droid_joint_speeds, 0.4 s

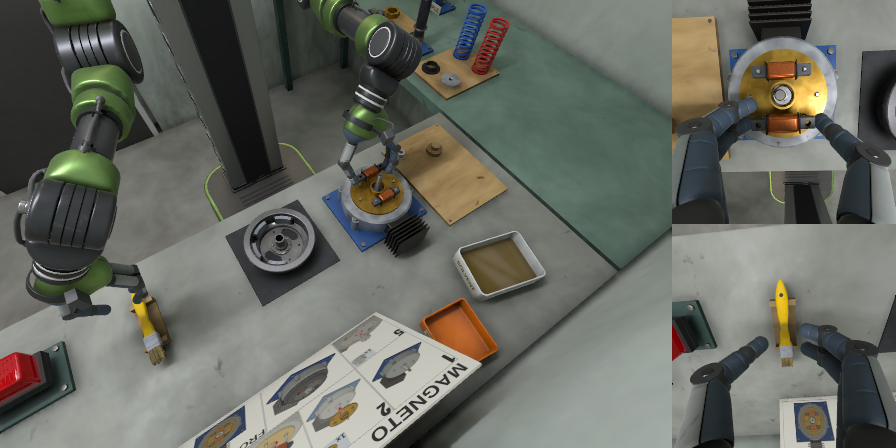R joints 17 17 83 -38 -87 -110, 550 -437 103, -1 0 -100, -1 100 0, 34, tips 0 -26 145, 12 25 146, -12 25 146. L joints -8 4 98 37 -84 85, 552 96 98, 34 1 -94, -12 -99 -5, 63, tips 0 41 146, 12 -37 146, -12 -41 147. Torso joints 716. Base. Camera 884 -219 665, -40 28 -87, 54 84 1

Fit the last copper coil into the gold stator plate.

[0.00, 0.00, -0.01, 0.00, 0.00, 0.00, 0.73, 0.000, 0.000, 0.000, 0.000, 0.000, 0.000, 0.000, 0.000, 0.000, 0.00, 0.00, -0.01, 0.00, 0.01, 0.00, 0.62, 0.000, 0.003, 0.001, 0.000, -0.004, 0.000, 0.000, -0.004, 0.002, 0.000, 0.000, 0.000, 0.000]
